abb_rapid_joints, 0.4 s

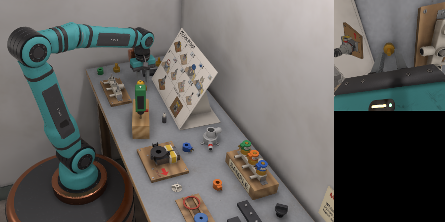R joints 3 -16 126 0 70 -70, 474 -21 51, 0 0 -100, -92 40 0, 29. Camera -685 -1194 1112, 60 53 -60, 67 -74 2
MoveAbsJ [2.9,-15.6,126.0,-0.1,69.7,-69.5], vmax, fine, tool0;
g_MoveTo 29.5;

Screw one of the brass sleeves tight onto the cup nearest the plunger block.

MoveAbsJ [3.0,-15.1,127.3,-0.1,68.0,-69.6], vmax, fine, tool0;
